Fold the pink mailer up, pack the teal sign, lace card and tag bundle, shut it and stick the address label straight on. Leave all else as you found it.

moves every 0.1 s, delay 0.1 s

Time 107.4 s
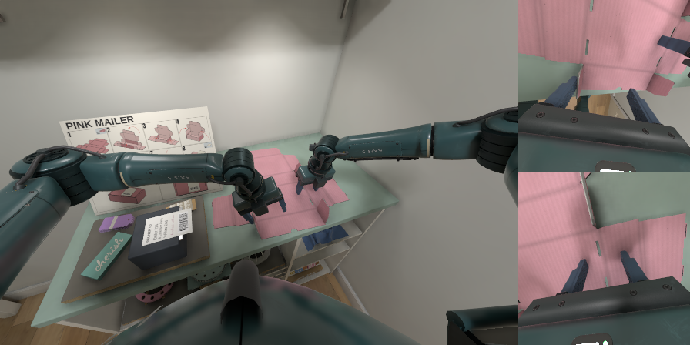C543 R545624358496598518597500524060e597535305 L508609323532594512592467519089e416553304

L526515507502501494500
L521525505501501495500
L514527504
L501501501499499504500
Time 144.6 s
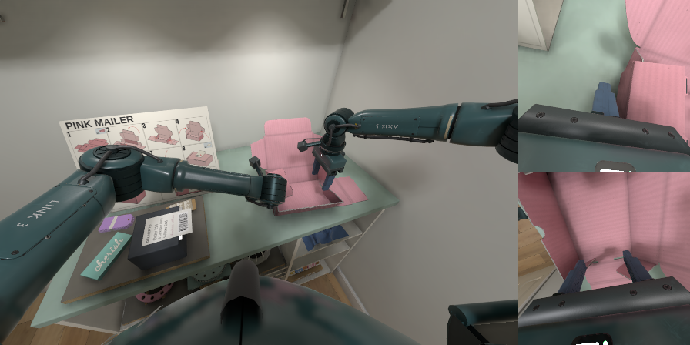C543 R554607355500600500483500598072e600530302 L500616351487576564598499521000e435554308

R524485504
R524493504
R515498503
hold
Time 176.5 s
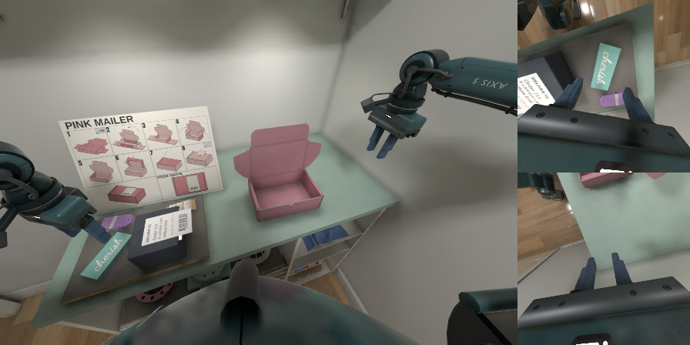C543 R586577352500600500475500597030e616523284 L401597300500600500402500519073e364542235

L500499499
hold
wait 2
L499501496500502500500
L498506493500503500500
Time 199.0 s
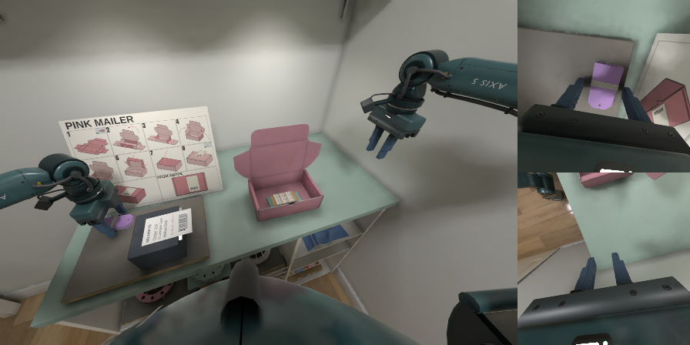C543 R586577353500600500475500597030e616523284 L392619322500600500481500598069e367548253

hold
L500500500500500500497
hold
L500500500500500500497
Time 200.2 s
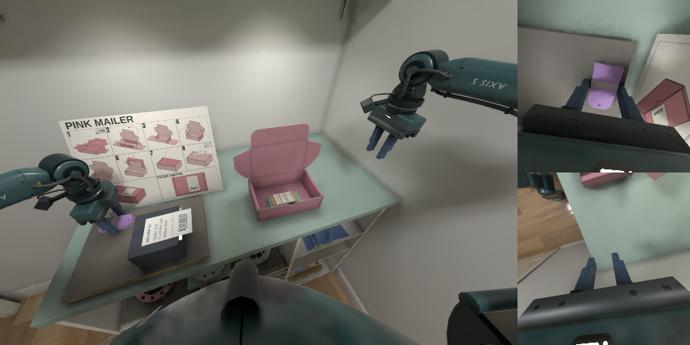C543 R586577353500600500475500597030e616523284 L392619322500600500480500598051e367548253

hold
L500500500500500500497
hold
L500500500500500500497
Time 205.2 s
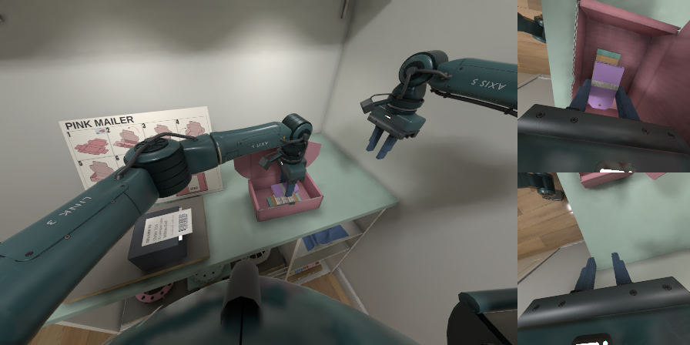C543 R586578353500600500475500597030e616523284 L522609345500600500475500597043e457551307

L500517500500500500514
L500508500
L500503500
hold
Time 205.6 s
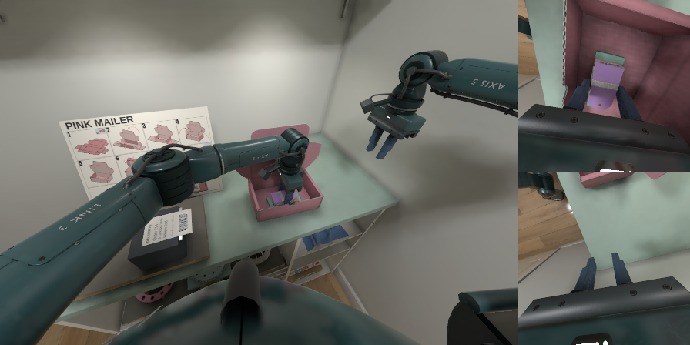C543 R586578353500600500475500597030e616523284 L522617345500600500475500597053e458555306

hold
hold
L500480499
L499460498
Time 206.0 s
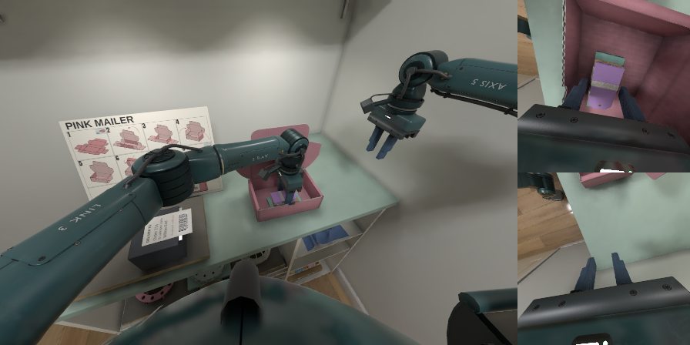C543 R586578353500600500475500597030e616523284 L522617345500600500475500597057e458555306

L495453495
L490457490
L483462485
L476466482500500500497
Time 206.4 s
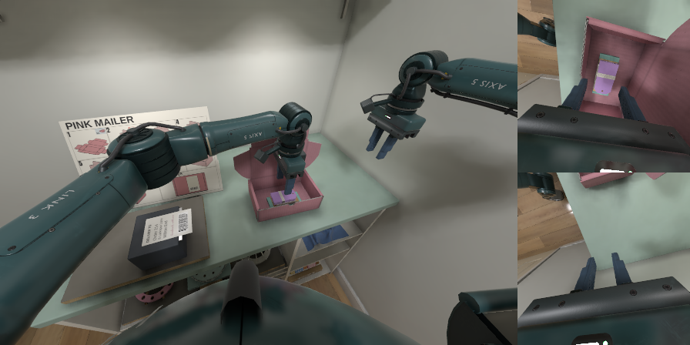C543 R586578353500600500475500597030e616523284 L517596341500600500475500597057e449544308

L469471482
L465474484499500500497
L463477485
L465479487499500500497
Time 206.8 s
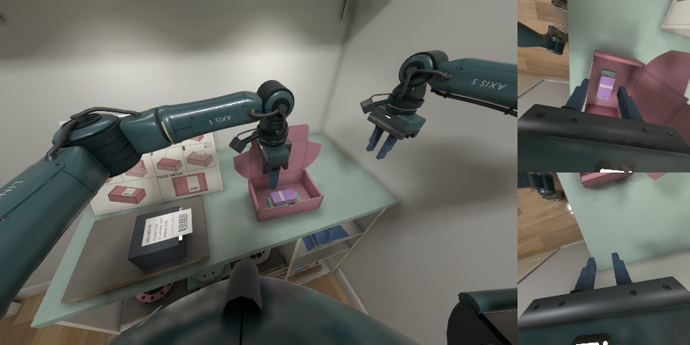C543 R586578353500600500475500597030e616523284 L503584334500600501476499597051e433539308

L471485490
L481490494499500500497
L491495497
L497498499500500501497
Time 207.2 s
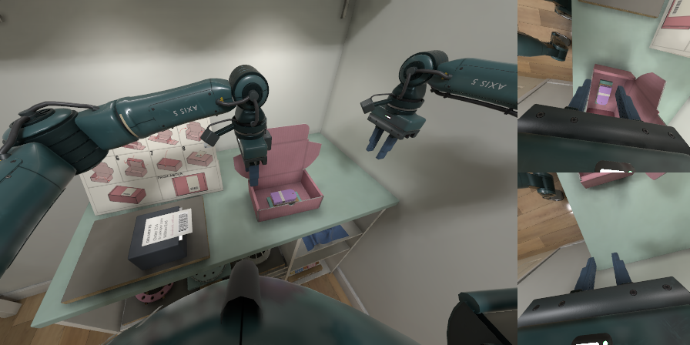C543 R586578353500600500475500597030e616523284 L495579331501600500476500597045e424538307

hold
L500501500500500500497
L500501500
L500500500499500500497
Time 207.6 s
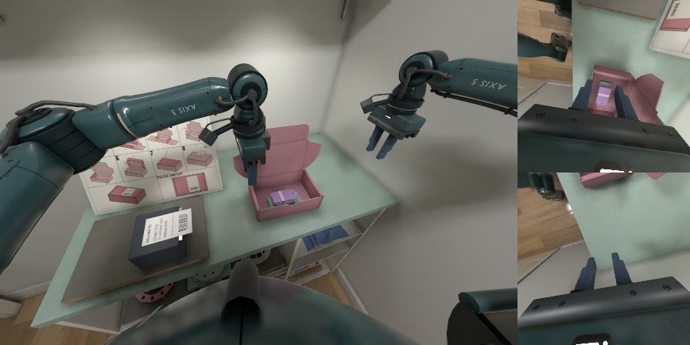C543 R586578353500600500475500597030e616523284 L494579331500600500476500597039e424537307

hold
L500500500500500500497
hold
L500500500500500500497
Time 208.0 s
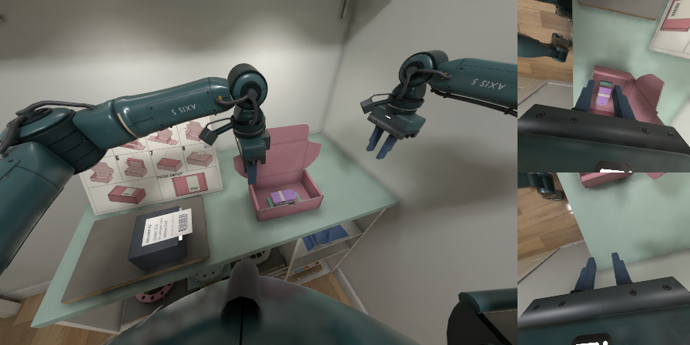C543 R586578353500600500475500597030e616523284 L494579331500600500476500597033e424537307

R486495500 L495491503
R466486501 L487477508e491480496
R452480503 L481470514e490476495
R448479504 L482474519e495479496
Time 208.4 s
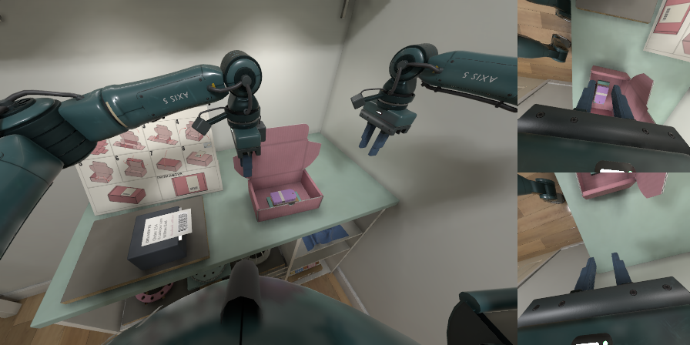C543 R576574353500600500475500597030e613521287 L491573333500600500476500597030e422534306

R453483510 L488484526499501500500e503482498
R458488519499499500500 L492493533498501500500e509488500
R466496530498498500500 L494499536498501500500
R472502541498497500500 L496503537499502500500
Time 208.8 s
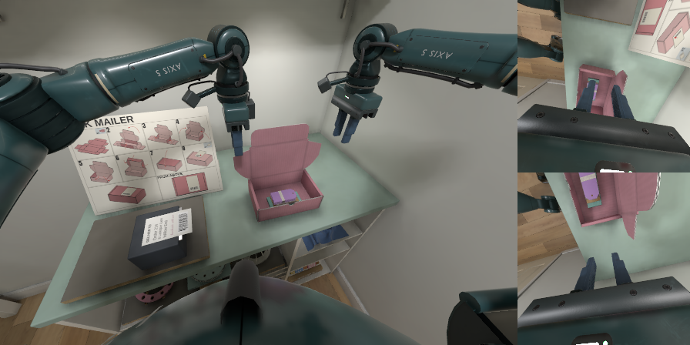C543 R557567359501600499474501597030e601516297 L486567345501600498477502597030e423526306

R479505540499497500500 L497505531499502500500
R486505530499497500500 L498504522
R493503518 L499502512
L501500505
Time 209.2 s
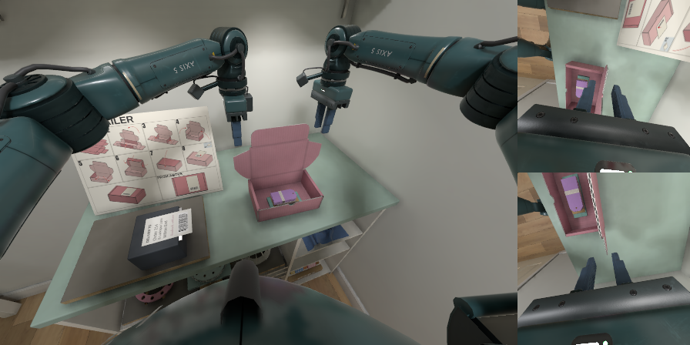C543 R549569374501600496471504595030e582518308 L485568356501600496479504598030e431527307

L501500501
hold
hold
hold
R501516499500502500500 L500517500
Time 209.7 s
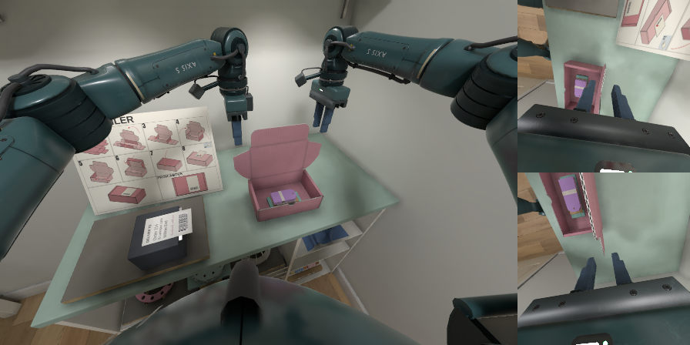C543 R549569375501600496470504595030e580519309 L485568357501600497479503598030e432527307

R501533498500504500500 L500533499500499500500
R501540498 L500539499
R501533499500501500494 L501533499500500499494
R500519499 L501519499
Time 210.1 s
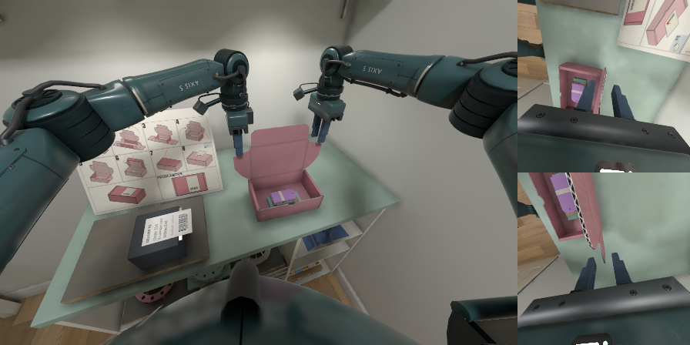C543 R549580374501600496474504596030e583524309 L485579357501600497478504597030e430532308

R500507500500500500494 L500507500500500500494
L500500500500500500494
R500499500500500500494 L500500499500500500494
L500500500500500500494
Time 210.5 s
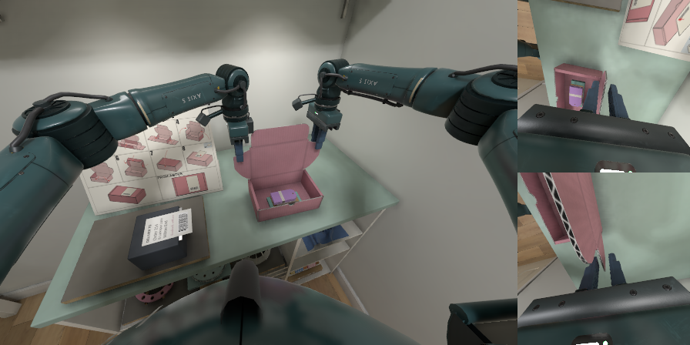C543 R549585374501600496474504596020e583526310 L485584357501600497478504597018e429535308

R500500500500500500496 L500500500500500500495
L500500500500500500496
R500500500500500500497 L500500500500500500497
L500500500500500500497
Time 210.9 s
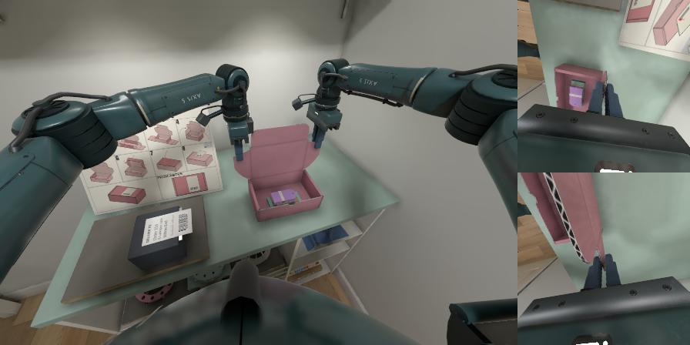C543 R549585374501600496474504596009e583526310 L485584357501600497478504597007e429535308

R500500499500502500497e500496499 L500500499500498500500
R501500497501512500500 L501500497500489501500
R501500494501522499500 L503500494500478501500
R501500492501527499504 L504500493501473501497
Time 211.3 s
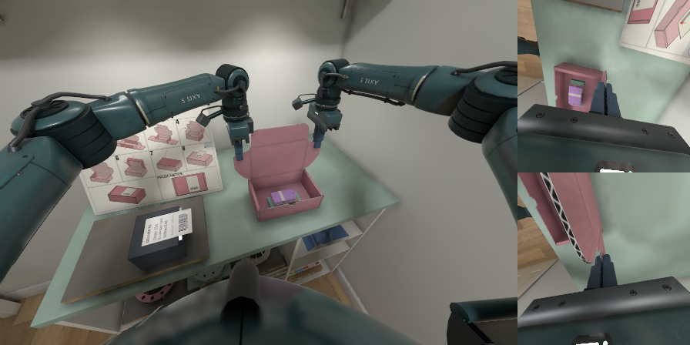C543 R549585373501600497481503598002e584525309 L485584356501600497471503596002e429535308

R500500491501528500500 L505500492501472501500
R499500490502527500500 L505500493502473501500
R498500490502527500500 L506500493503472501504
R497500490502528501500 L507500493503472500500
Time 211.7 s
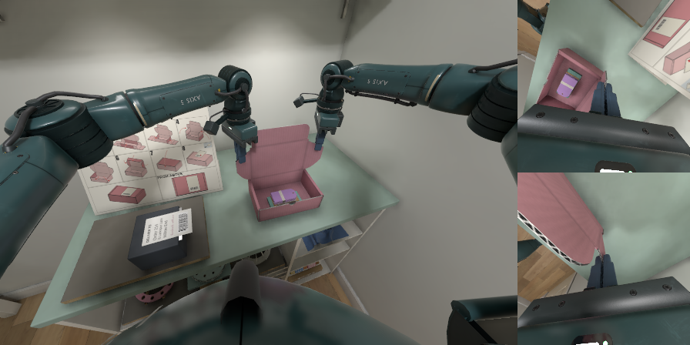C543 R549585370500600499520501598002e588523307 L487584353501600499436501577002e427535308

R497501490502528501500 L508500493504472500500
R496501490503528502500e509493493 L508501494504472500500
R496501490503528502500e508491492 L509501494505472500500
R496501490504528503500 L509501494506472499500
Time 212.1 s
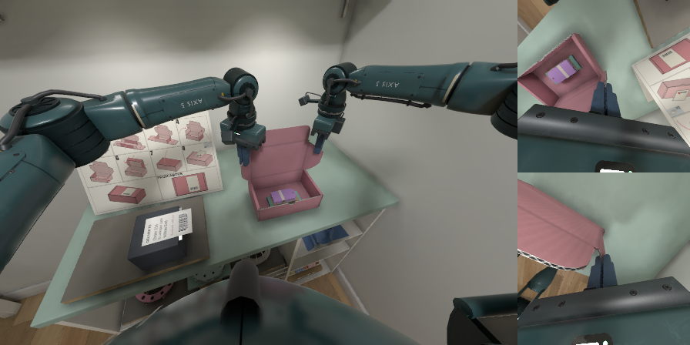C543 R548585366499600504558497582002e593520304 L490584350499600503411498545002e427534307

R495502490504528503500 L509502494506473499500
R495503490504528504500 L509502495507473498500
R495503491505528505500 L509503495508472498500
R495503491505528506500 L509503496509472498500
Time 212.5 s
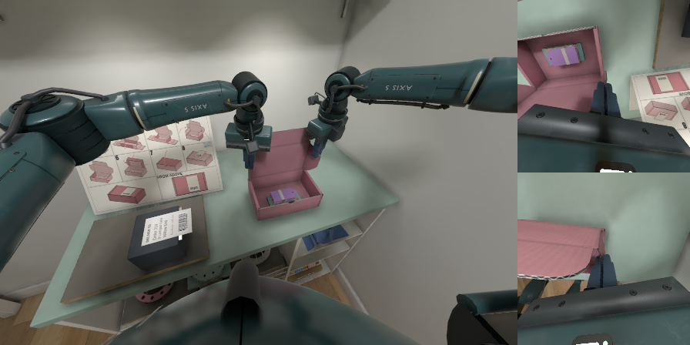C543 R546585361497599512586496551002e597518300 L494585347498599511400497506002e428533307

R495504491505526506500 L509503495509474497500
R499506490505516505500 L507505492509484498500e502495500
R503509488507506504500 L504508489509494500500
R505511487509502503500 L503510488511499502500
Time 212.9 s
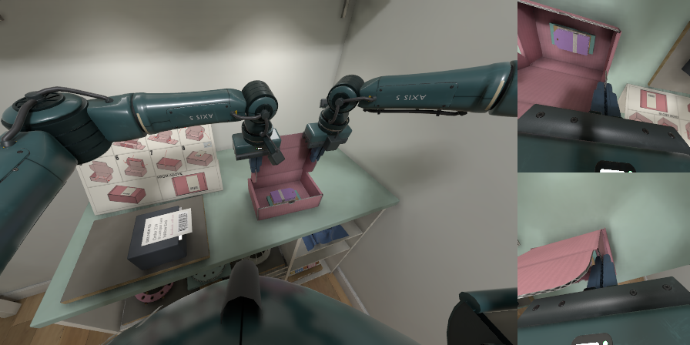C543 R544587358495597522598501520002e601517296 L497586345495598521404501472002e429532307

R505513487511501503500 L503512487512500503500
R504515488511500503500 L503514488512500503500
R504517488511500504500e520519486 L503515488512500502500
R504518489511500504500 L502516489512500502500
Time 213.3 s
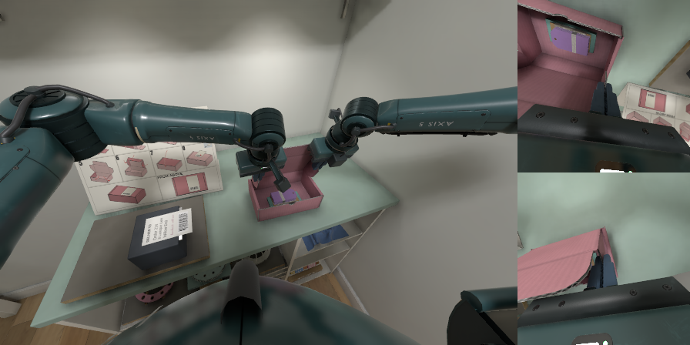C543 R545591353490591540598502520002e610519290 L499590340491591540404503472002e430531308

R504518491512500503500 L502516490512500503500
R503519492512500503500 L501517492512500503500
R503520493511500504500 L501518493512500503500
R502521494511500504500 L501518494512500503500
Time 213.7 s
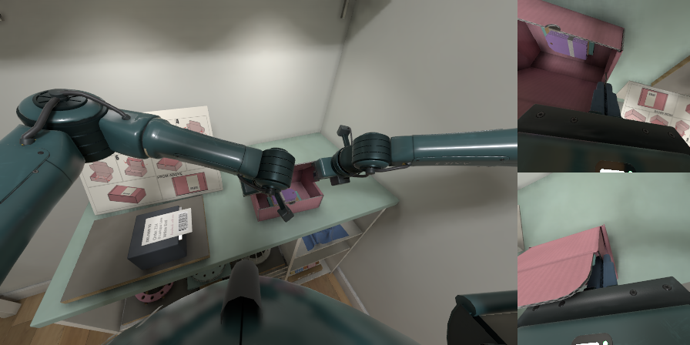C543 R546596349485580558598503521002e617528285 L500596336487580558404504473002e434532308

R502520495510500503500e510526491 L501517495511500503500
R501514497505500502500e505518495 L500512497506500501500
Re501507499
hold
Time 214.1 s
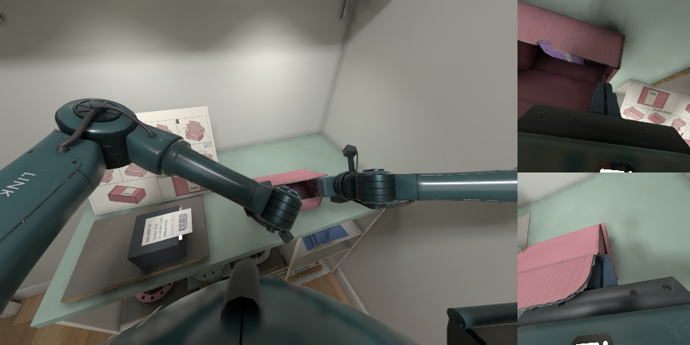C543 R546602347481568571597505522002e621538280 L500602334484569571404505473002e441535309

R501505500
L500503500498500500528
hold
L500502500
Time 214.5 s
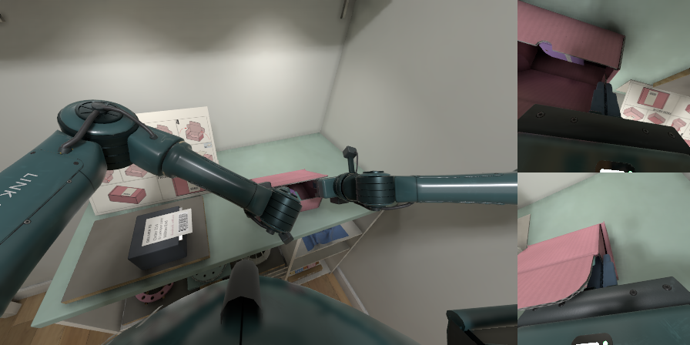C543 R547603347481568571598505522002e621538280 L500602334483568571404504473003e441536309

hold
hold
hold
L501500498
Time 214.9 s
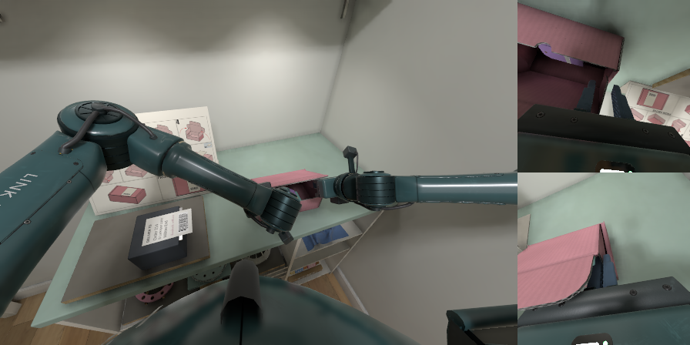C543 R547603347481568571598505522002e621538280 L500603334484570570404504473030e441536309

L503497484498502501500
L503493471495503503494
L489489474494503501500
L475487487492502497500e465485496
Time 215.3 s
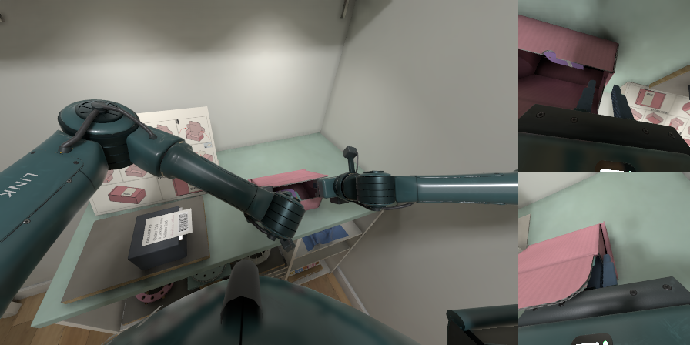C543 R547603347481568571597505522002e621538280 L501601328484572568403502476029e442535309

L476481500486502492494e449483492
L488472509480504488500
L498469516476505486494
L506473521476504486500
